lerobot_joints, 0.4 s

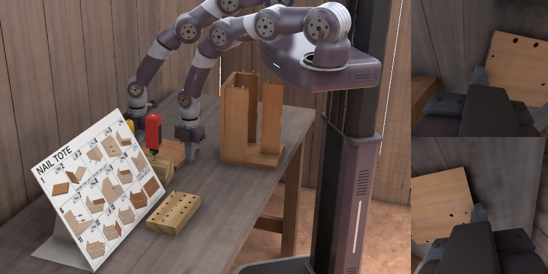R joints 12 92 21 32 0 34 -60, 529 -287 775, 1 0 -100, 75 -66 1, 0. L joints -47 96 0 60 0 24 96, 369 -146 773, 0 0 -100, 75 -66 0, 0. Torso joints 877. Base. Camera 738 1562 1663, -22 -88 -42, -97 24 0
{"right_j1.pos": 11.7, "right_j2.pos": 91.5, "right_j3.pos": 21.4, "right_j4.pos": 32.2, "right_j5.pos": -0.1, "right_j6.pos": 34.1, "right_j7.pos": -60.4, "right_grip.pos": 0, "left_j1.pos": -47.3, "left_j2.pos": 96.4, "left_j3.pos": -0.4, "left_j4.pos": 59.8, "left_j5.pos": 0.4, "left_j6.pos": 24.0, "left_j7.pos": 95.7, "left_grip.pos": 0, "t1.pos": 876.7, "forward.pos": 0.0, "left.pos": 0.0, "turn_left.pos": 0.0}

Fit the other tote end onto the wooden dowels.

{"right_j1.pos": 11.4, "right_j2.pos": 90.1, "right_j3.pos": 22.8, "right_j4.pos": 33.6, "right_j5.pos": 0.0, "right_j6.pos": 33.1, "right_j7.pos": -60.2, "right_grip.pos": 0, "left_j1.pos": -47.2, "left_j2.pos": 97.2, "left_j3.pos": -1.0, "left_j4.pos": 58.3, "left_j5.pos": 0.4, "left_j6.pos": 25.0, "left_j7.pos": 95.6, "left_grip.pos": 0, "t1.pos": 876.6, "forward.pos": 0.0, "left.pos": 0.0, "turn_left.pos": 0.0}
